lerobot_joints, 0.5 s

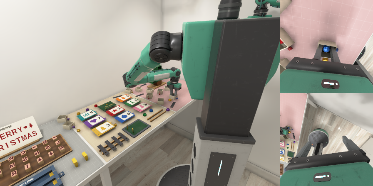R joints 129 58 -108 112 -66 98 -128, 492 -304 1244, 0 0 -100, 0 -100 0, 110. L joints 41 37 -65 102 51 -90 23, 512 177 790, 0 1 -100, -56 -83 -1, 29. Torso joints 698. Base. Camera -631 201 1366, 88 20 -43, 20 -98 -6
{"right_j1.pos": 129.1, "right_j2.pos": 58.4, "right_j3.pos": -107.6, "right_j4.pos": 112.0, "right_j5.pos": -65.5, "right_j6.pos": 97.7, "right_j7.pos": -127.9, "right_grip.pos": 100, "left_j1.pos": 40.7, "left_j2.pos": 36.9, "left_j3.pos": -64.7, "left_j4.pos": 102.2, "left_j5.pos": 51.3, "left_j6.pos": -90.3, "left_j7.pos": 22.6, "left_grip.pos": 26, "t1.pos": 698.5, "forward.pos": 0.0, "left.pos": 0.0, "turn_left.pos": 0.0}

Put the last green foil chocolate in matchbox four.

{"right_j1.pos": 129.2, "right_j2.pos": 58.4, "right_j3.pos": -107.6, "right_j4.pos": 112.0, "right_j5.pos": -65.5, "right_j6.pos": 97.7, "right_j7.pos": -127.8, "right_grip.pos": 100, "left_j1.pos": 43.3, "left_j2.pos": 40.7, "left_j3.pos": -63.2, "left_j4.pos": 110.1, "left_j5.pos": 55.5, "left_j6.pos": -94.6, "left_j7.pos": 23.9, "left_grip.pos": 40, "t1.pos": 698.5, "forward.pos": -0.2, "left.pos": 0.0, "turn_left.pos": 0.0}
